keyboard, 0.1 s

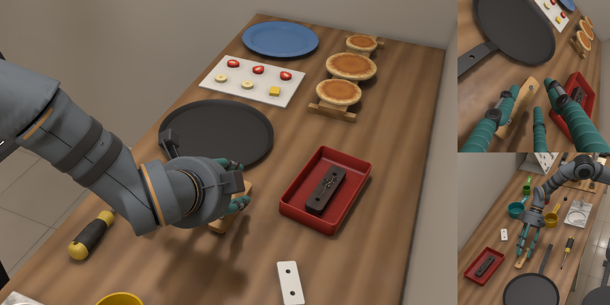R 12 588 592, 35 63 70, 27 -78 57, 50. Camera 647, 1 65 76, 100 -1 0

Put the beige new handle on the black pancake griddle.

> f3 s1
